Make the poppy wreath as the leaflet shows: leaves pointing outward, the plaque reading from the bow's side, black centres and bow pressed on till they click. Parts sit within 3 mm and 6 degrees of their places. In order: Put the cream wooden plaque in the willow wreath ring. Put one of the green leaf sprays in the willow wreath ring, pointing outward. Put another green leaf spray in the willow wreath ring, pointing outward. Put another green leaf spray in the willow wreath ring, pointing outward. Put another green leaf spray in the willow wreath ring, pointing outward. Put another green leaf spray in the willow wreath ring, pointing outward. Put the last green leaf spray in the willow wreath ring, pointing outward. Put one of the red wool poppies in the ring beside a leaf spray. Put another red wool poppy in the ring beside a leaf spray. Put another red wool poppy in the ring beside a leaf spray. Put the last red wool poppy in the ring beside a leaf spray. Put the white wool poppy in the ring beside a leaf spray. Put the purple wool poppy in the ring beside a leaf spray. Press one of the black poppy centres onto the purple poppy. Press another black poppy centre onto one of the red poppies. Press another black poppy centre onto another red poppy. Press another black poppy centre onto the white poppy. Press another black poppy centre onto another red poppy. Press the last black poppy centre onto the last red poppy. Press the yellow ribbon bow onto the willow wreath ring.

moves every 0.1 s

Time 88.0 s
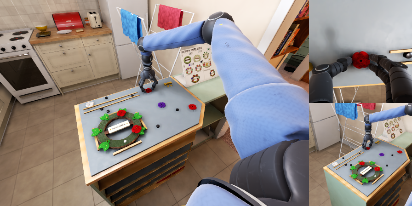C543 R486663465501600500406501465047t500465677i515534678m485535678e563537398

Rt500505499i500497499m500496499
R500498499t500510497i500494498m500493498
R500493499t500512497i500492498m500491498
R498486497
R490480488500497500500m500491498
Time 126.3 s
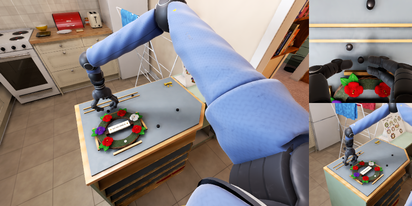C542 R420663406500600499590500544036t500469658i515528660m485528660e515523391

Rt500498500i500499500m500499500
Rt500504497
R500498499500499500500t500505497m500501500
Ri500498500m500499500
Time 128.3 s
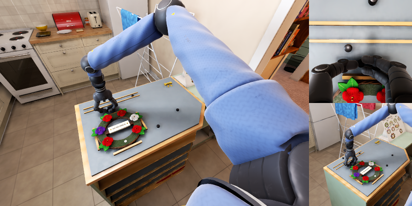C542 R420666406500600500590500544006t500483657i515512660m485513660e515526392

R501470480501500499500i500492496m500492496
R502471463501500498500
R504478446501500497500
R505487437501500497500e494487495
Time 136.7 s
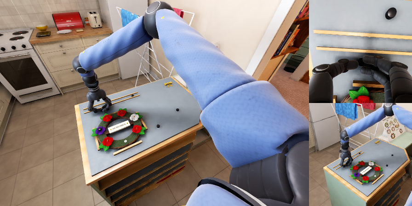C542 R410667408500600500587500549006t500484658i515515661m485510659e505529389

Rt500501500i500498499
R499500500t500499500i500500499m500501500
R498501500t500498500i500501500m500502500
R498502499t500496500i500503500m500504500
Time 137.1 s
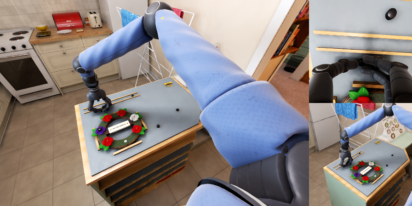C542 R409668408500600500587500549006t500483658i515515660m485510659e504529389

R499502499t500495500i500505500m500505500
Ri500505500m500505500
Rt500499500i500503500m500506500
hold
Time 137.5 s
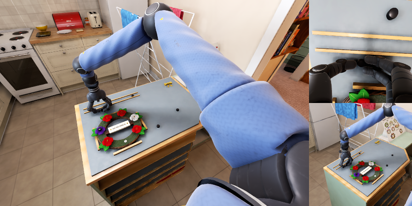C542 R409669408500600500587500549016t500479658i515519660m485516659e504530389

hold
Rt500507500i500495500m500496501
Rm500496501
Ri500495500m500496501
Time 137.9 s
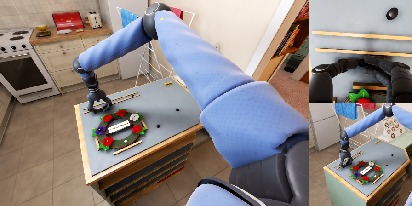C542 R409669408500600500587500549012t500482659i515518660m485517660e504530389

Rt500499500i500499500m500495500
Rm500495500
Rt500501499i500498499m500499499
Rt500506497i500495498m500498498
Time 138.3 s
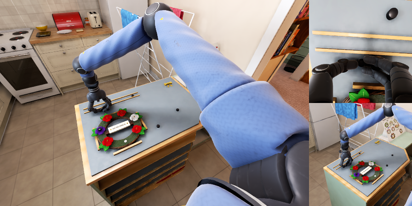C542 R409669408500600500587500549009t500483659i515517661m485512661e504530389

hold
R499496499t500506497i500495498m500497498
R500491499i500494497m500497498
R502483496t500505497i500493496m500496498
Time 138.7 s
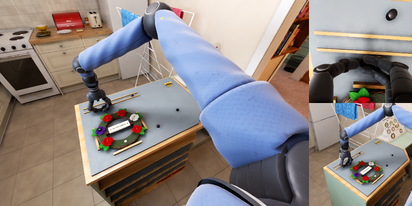C542 R409667408500600500587500549006t500485658i515516661m485512659e505529389

R505475491e505483498
R511472483501500499500i500492496
R519474471501500498500m500497499
R524480464501500497500t500506497
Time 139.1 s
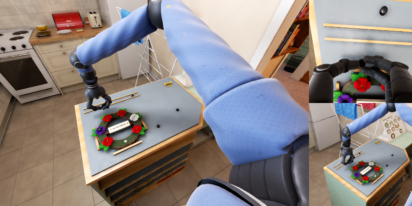C542 R414657401501600501587498549005t500485658i515516661m485511659e511519389

R526486461501500496500t500507497i500491496m500496499
R524494463t500508496i500490495m500495498
R520500468500500497500
R515504478t500509496i500489494m500495498
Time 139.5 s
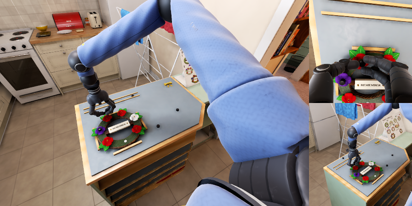C542 R424653388504600503587495549005t500486658i515516661m485511659e516514389

R508506487500500498500
R503505494
hold
hold
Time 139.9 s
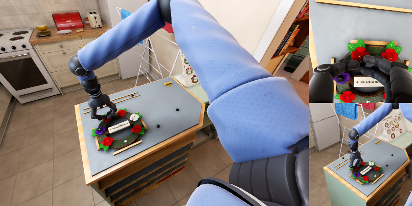C542 R428656383506600504587493549005t500486658i515516661m485511659e516515390

hold
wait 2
R498499500
R496500501
R496501502
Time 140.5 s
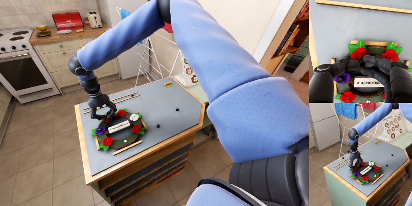C542 R427656383507600503587493549005t500486658i515516661m485511659e516516389

R496501502i500488493
R497501500
R499502499
R500503499
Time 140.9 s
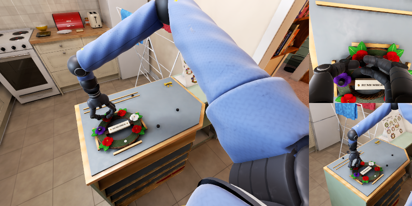C542 R426657384507600503587493549005t500486658i515516661m485511659e515517389

R499504499
R499504499
R500505498e499504501
R500505499e497503500
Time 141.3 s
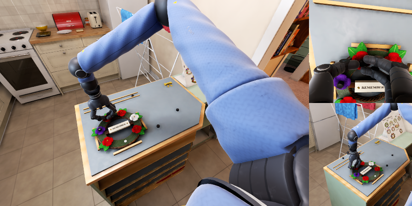C542 R426659384506600503587493549005t500486658i515516661m485511659e514518390

R500506499i500487492m500496499
R500508498
R500510498
R500499499500500500500t500508495i500490496m500494497
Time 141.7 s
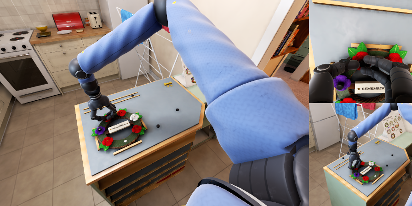C542 R425660385506600504587493549005t500486658i515517660m485511659e513518390

hold
hold
hold
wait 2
R500498498
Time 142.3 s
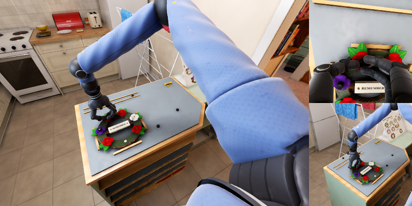C542 R426659385506600504587493549005t500486658i515516661m485511659e514517390

R500496498
Rt500507496m500496498
Rt500508495m500496498
Rt500509495i500489494m500498500
hold
